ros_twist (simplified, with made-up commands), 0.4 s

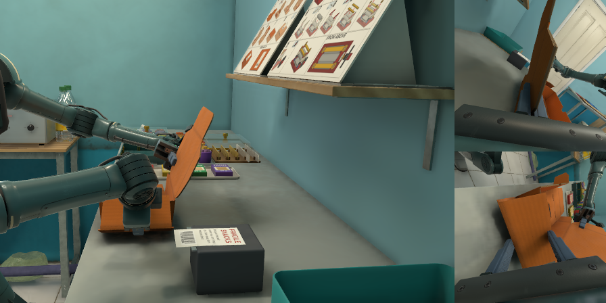R 454 -171 60, 2 81 -58, 2 58 81, 65. L 551 94 107, -1 -100 -1, -91 1 41, 2. Base. Camera 460 -1040 361, 19 96 -19, 98 -19 4

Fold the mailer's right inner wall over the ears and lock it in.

right_twist: {linear: {x: 0.003, y: 0.082, z: 0.053}, angular: {x: -0.18, y: 0.01, z: 0.00}}
right_gripper: {position: 0.064}
left_twist: {linear: {x: 0.000, y: 0.000, z: 0.000}, angular: {x: 0.00, y: 0.00, z: 0.00}}
left_gripper: {position: 0.000}
cmd_vel: {linear: {x: 0.000, y: 0.000}, angular: {z: 0.000}}
